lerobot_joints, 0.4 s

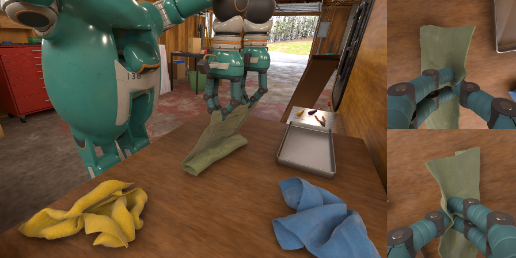R joints 124 39 -117 95 121 -58 -107, 461 -63 964, 1 -1 -100, -98 17 -1, 0, tips 0 -5 146, 12 3 147, -12 3 147. L joints 117 42 -108 90 -66 64 52, 487 69 969, 3 0 -100, 98 -18 3, 0, tips 0 6 146, 12 -4 147, -12 -3 147. Torso joints 481. Base. Camera 655 -511 1138, -47 78 -41, 85 53 3
{"right_j1.pos": 123.7, "right_j2.pos": 39.4, "right_j3.pos": -116.9, "right_j4.pos": 94.7, "right_j5.pos": 120.6, "right_j6.pos": -57.6, "right_j7.pos": -107.2, "right_grip.pos": 0, "right_thumb_x.pos": 0.0, "right_thumb_y.pos": -5.2, "right_thumb_z.pos": 145.6, "right_index_x.pos": 11.5, "right_index_y.pos": 3.4, "right_index_z.pos": 147.4, "right_middle_x.pos": -11.5, "right_middle_y.pos": 3.2, "right_middle_z.pos": 146.6, "left_j1.pos": 117.0, "left_j2.pos": 41.8, "left_j3.pos": -108.2, "left_j4.pos": 90.1, "left_j5.pos": -65.8, "left_j6.pos": 64.3, "left_j7.pos": 51.7, "left_grip.pos": 0, "left_thumb_x.pos": 0.0, "left_thumb_y.pos": 6.5, "left_thumb_z.pos": 145.9, "left_index_x.pos": 11.5, "left_index_y.pos": -4.4, "left_index_z.pos": 147.4, "left_middle_x.pos": -11.5, "left_middle_y.pos": -3.5, "left_middle_z.pos": 146.8, "t1.pos": 481.4, "forward.pos": 0.0, "left.pos": 0.0, "turn_left.pos": 0.0}

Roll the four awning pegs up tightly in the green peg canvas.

{"right_j1.pos": 120.5, "right_j2.pos": 37.9, "right_j3.pos": -117.4, "right_j4.pos": 90.1, "right_j5.pos": 119.3, "right_j6.pos": -56.4, "right_j7.pos": -109.7, "right_grip.pos": 0, "right_thumb_x.pos": 0.0, "right_thumb_y.pos": 23.9, "right_thumb_z.pos": 126.6, "right_index_x.pos": 11.5, "right_index_y.pos": -22.0, "right_index_z.pos": 132.3, "right_middle_x.pos": -11.5, "right_middle_y.pos": -19.0, "right_middle_z.pos": 133.3, "left_j1.pos": 114.6, "left_j2.pos": 38.3, "left_j3.pos": -109.2, "left_j4.pos": 83.8, "left_j5.pos": -66.1, "left_j6.pos": 63.0, "left_j7.pos": 48.9, "left_grip.pos": 0, "left_thumb_x.pos": 0.0, "left_thumb_y.pos": -23.1, "left_thumb_z.pos": 126.6, "left_index_x.pos": 11.5, "left_index_y.pos": 20.6, "left_index_z.pos": 133.1, "left_middle_x.pos": -11.5, "left_middle_y.pos": 19.6, "left_middle_z.pos": 133.4, "t1.pos": 482.7, "forward.pos": 0.0, "left.pos": 0.0, "turn_left.pos": 0.0}
